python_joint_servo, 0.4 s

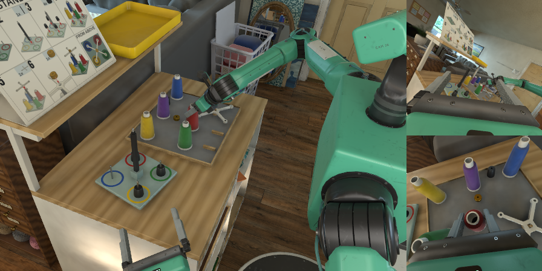R joints 85 63 -103 118 -142 64 81, 616 -329 94, 64 -10 -77, -16 -99 0, 45. L joints -27 55 18 128 -25 29 -71, 464 304 249, 62 -76 20, -77 -53 36, 110. Torso joints 593. Base. Camera 243 677 865, 23 -73 -64, -93 -35 7
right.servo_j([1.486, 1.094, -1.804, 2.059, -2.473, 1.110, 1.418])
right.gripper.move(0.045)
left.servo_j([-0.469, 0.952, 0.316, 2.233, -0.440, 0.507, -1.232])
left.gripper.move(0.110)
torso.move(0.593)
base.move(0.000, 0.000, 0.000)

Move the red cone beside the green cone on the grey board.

right.servo_j([1.473, 1.089, -1.809, 2.051, -2.488, 1.100, 1.426])
right.gripper.move(0.039)
